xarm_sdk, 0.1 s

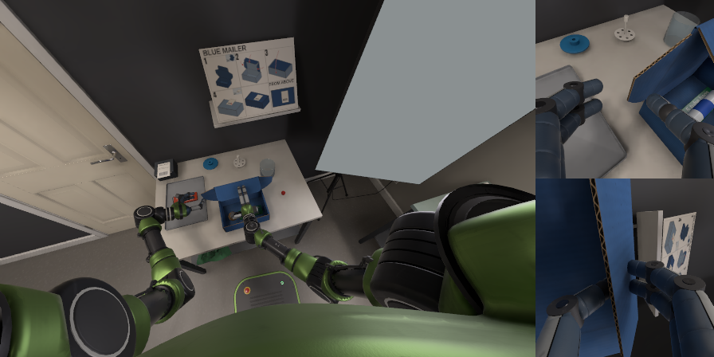R 566 38 222, 96 11 24, -24 -2 97, 0, tips 0 -6 143, 12 10 145, -12 10 145. L 565 266 200, 71 -47 -53, -55 -83 0, 46, tips 0 32 146, 12 -31 147, -12 -31 146. Base. Camera 100 -11 1013, 54 -10 -84, -18 -98 0
right.set_servo_cartesian([565.6, 37.5, 222.2, 76.1, 0.2, 96.5])
right.set_gripper_position(0)
right.move_thumb(0.0, -6.2, 142.5)
right.move_index(11.5, 10.3, 145.3)
right.move_middle(-11.5, 10.3, 145.3)
left.set_servo_cartesian([565.0, 265.9, 200.1, 179.9, -57.9, -33.4])
left.set_gripper_position(310)
left.move_thumb(0.0, 32.1, 145.9)
left.move_index(11.5, -30.9, 146.9)
left.move_middle(-11.5, -31.1, 146.5)
base.move(0.0, 0.0, 0.0)

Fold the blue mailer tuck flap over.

right.set_servo_cartesian([573.4, 37.9, 207.7, 68.9, 0.4, 96.5])
right.move_thumb(0.0, 0.9, 139.5)
right.move_index(11.5, -2.7, 139.3)
right.move_middle(-11.5, -2.7, 139.4)
left.set_servo_cartesian([565.5, 266.0, 199.8, 179.8, -57.9, -33.3])
left.move_thumb(0.0, 32.3, 145.9)
left.move_index(11.5, -31.1, 146.9)
left.move_middle(-11.5, -31.4, 146.4)
base.move(0.0, -0.1, 0.0)
